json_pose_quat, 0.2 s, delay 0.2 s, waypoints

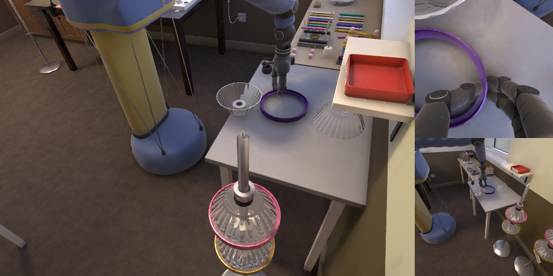R 789 2 764, 1 0 -100, -51 86 0, 4, tips 0 -13 174, 15 13 178, -15 14 178. Base. Camera 1082 -972 1500, -42 56 -71, 85 51 -10
{"arm": {"position": [0.789, 0.002, 0.764], "rotation": [0.005, -0.267, 0.964, -0.001], "gripper": 0.004, "thumb": [0.000, -0.013, 0.174], "index": [0.015, 0.013, 0.178], "middle": [-0.015, 0.014, 0.178]}, "base": [0.000, 0.000, 0.000]}

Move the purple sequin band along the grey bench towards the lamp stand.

{"arm": {"position": [0.789, 0.002, 0.768], "rotation": [0.005, -0.267, 0.964, -0.008], "gripper": 0.000, "thumb": [0.000, 0.009, 0.163], "index": [0.015, -0.008, 0.168], "middle": [-0.015, -0.009, 0.167]}, "base": [0.000, 0.000, 0.001]}
